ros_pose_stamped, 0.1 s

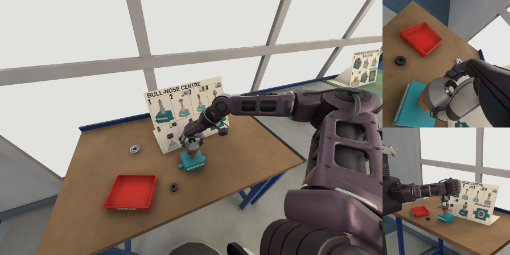R 440 -155 132, 0 0 -100, 34 94 0, 50, tips 13 8 105, 20 71 105, 5 71 105, -8 34 51, -17 33 47. Base. Camera 130 -33 527, 69 -26 -67, -36 -93 0
pose: {position: {x: 0.4398, y: -0.1554, z: 0.1323}, orientation: {x: -0.174, y: -0.985, z: 0.000, w: 0.001}}
gripper: {position: 0.0504}
thumb: {thumb_x: 0.0126, thumb_y: 0.0083, thumb_z: 0.1046}
index: {index_x: 0.0200, index_y: 0.0714, index_z: 0.1055}
middle: {middle_x: 0.0053, middle_y: 0.0712, middle_z: 0.1051}
ring: {ring_x: -0.0084, ring_y: 0.0341, ring_z: 0.0514}
little: {little_x: -0.0174, little_y: 0.0334, little_z: 0.0470}
base: {forward: 0.0000, left: 0.0000, turn_left: 0.000}

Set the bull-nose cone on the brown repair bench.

pose: {position: {x: 0.4389, y: -0.1558, z: 0.1798}, orientation: {x: -0.183, y: -0.983, z: -0.001, w: 0.001}}
gripper: {position: 0.0359}
thumb: {thumb_x: 0.0153, thumb_y: 0.0388, thumb_z: 0.0975}
index: {index_x: 0.0183, index_y: 0.0543, index_z: 0.1033}
middle: {middle_x: 0.0053, middle_y: 0.0553, middle_z: 0.1012}
ring: {ring_x: -0.0085, ring_y: 0.0341, ring_z: 0.0509}
little: {little_x: -0.0175, little_y: 0.0329, little_z: 0.0456}
base: {forward: 0.0000, left: 0.0001, turn_left: 0.000}
